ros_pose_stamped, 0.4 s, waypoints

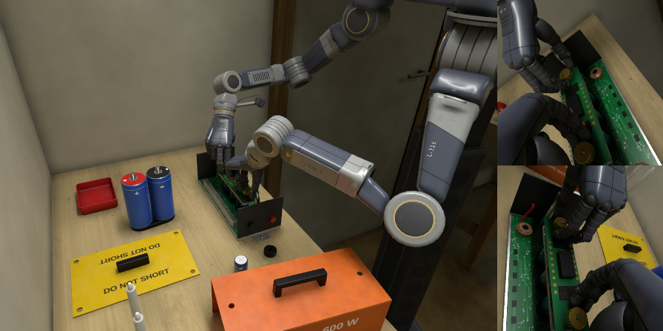R 482 -131 95, 0 -1 -100, 28 96 -1, 26, tips 16 26 124, 24 67 125, 7 68 125, -10 42 59, -22 40 54. L 438 8 95, 1 1 -100, -40 91 1, 27, tips 15 -26 125, 24 -67 126, 6 -68 126, -10 -40 65, -22 -39 59. Base. Camera 563 734 611, -15 -85 -51, -99 16 3
right_pose: {position: {x: 0.4819, y: -0.1305, z: 0.0949}, orientation: {x: -0.143, y: -0.990, z: 0.006, w: 0.001}}
right_gripper: {position: 0.0260}
right_thumb: {thumb_x: 0.0157, thumb_y: 0.0263, thumb_z: 0.1245}
right_index: {index_x: 0.0236, index_y: 0.0667, index_z: 0.1252}
right_middle: {middle_x: 0.0066, middle_y: 0.0678, middle_z: 0.1255}
right_ring: {ring_x: -0.0100, ring_y: 0.0424, ring_z: 0.0592}
right_little: {little_x: -0.0218, little_y: 0.0400, little_z: 0.0538}
left_pose: {position: {x: 0.4378, y: 0.0083, z: 0.0953}, orientation: {x: -0.206, y: 0.978, z: 0.005, w: 0.004}}
left_gripper: {position: 0.0266}
left_thumb: {thumb_x: 0.0151, thumb_y: -0.0259, thumb_z: 0.1250}
left_index: {index_x: 0.0238, index_y: -0.0673, index_z: 0.1255}
left_middle: {middle_x: 0.0060, middle_y: -0.0676, middle_z: 0.1255}
left_ring: {ring_x: -0.0098, ring_y: -0.0405, ring_z: 0.0652}
left_little: {little_x: -0.0218, little_y: -0.0391, little_z: 0.0590}
base: {forward: 0.0000, left: 0.0000, turn_left: 0.000}

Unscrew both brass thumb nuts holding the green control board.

right_pose: {position: {x: 0.4821, y: -0.1293, z: 0.0959}, orientation: {x: -0.531, y: -0.847, z: 0.004, w: -0.001}}
right_gripper: {position: 0.0258}
right_thumb: {thumb_x: 0.0147, thumb_y: 0.0263, thumb_z: 0.1245}
right_index: {index_x: 0.0236, index_y: 0.0675, index_z: 0.1252}
right_middle: {middle_x: 0.0066, middle_y: 0.0682, middle_z: 0.1255}
right_ring: {ring_x: -0.0099, ring_y: 0.0405, ring_z: 0.0642}
right_little: {little_x: -0.0220, little_y: 0.0402, little_z: 0.0567}
left_pose: {position: {x: 0.4387, y: 0.0084, z: 0.0954}, orientation: {x: 0.211, y: 0.977, z: 0.004, w: 0.002}}
left_gripper: {position: 0.0267}
left_thumb: {thumb_x: 0.0149, thumb_y: -0.0261, thumb_z: 0.1250}
left_index: {index_x: 0.0237, index_y: -0.0678, index_z: 0.1256}
left_middle: {middle_x: 0.0060, middle_y: -0.0672, middle_z: 0.1255}
left_ring: {ring_x: -0.0098, ring_y: -0.0405, ring_z: 0.0655}
left_little: {little_x: -0.0216, little_y: -0.0391, little_z: 0.0593}
base: {forward: -0.0001, left: -0.0001, turn_left: 0.000}
